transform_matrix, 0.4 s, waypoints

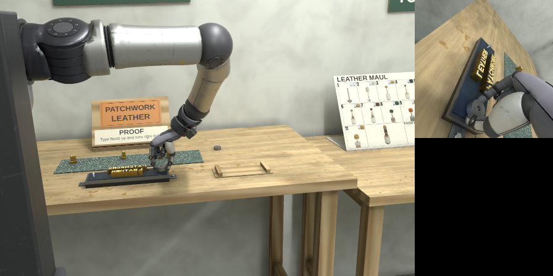R 365 -323 36, 2 7 -100, 26 96 7, 13, tips 12 22 104, 12 58 106, 6 37 53, -9 36 46. Base. Camera -750 -312 435, 95 -12 -28, -14 -99 -3
matrix: -0.966 0.259 0.016 0.365 0.259 0.964 0.066 -0.323 0.002 0.068 -0.998 0.036; gripper: 0.013; thumb: 0.012 0.022 0.104; index: 0.012 0.058 0.106; middle: 0.006 0.037 0.053; ring: -0.009 0.036 0.046
base: 0.000 0.000 0.000

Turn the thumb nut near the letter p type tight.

matrix: -0.793 -0.608 -0.041 0.366 -0.610 0.791 0.055 -0.322 0.000 0.069 -0.998 0.037; gripper: 0.018; thumb: 0.012 0.019 0.104; index: 0.012 0.062 0.106; middle: 0.006 0.037 0.054; ring: -0.009 0.036 0.047
